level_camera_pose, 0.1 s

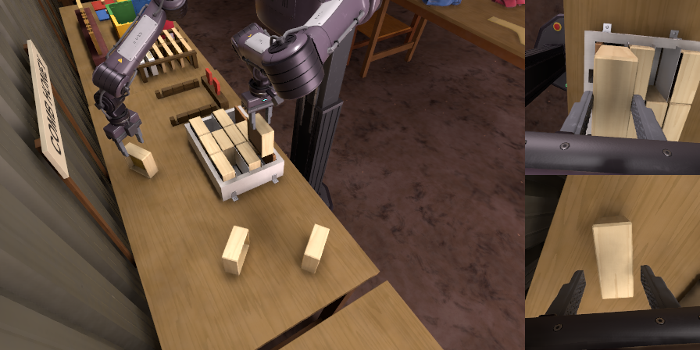R -451 772 745, 0 100 0, 48 0 88, 65. L -2 671 758, 0 100 -1, -87 0 -49, 45. Base. Camera 908, 1 78 62, 100 -1 0
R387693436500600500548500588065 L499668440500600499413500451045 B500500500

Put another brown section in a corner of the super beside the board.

L499668439500600499413500451036
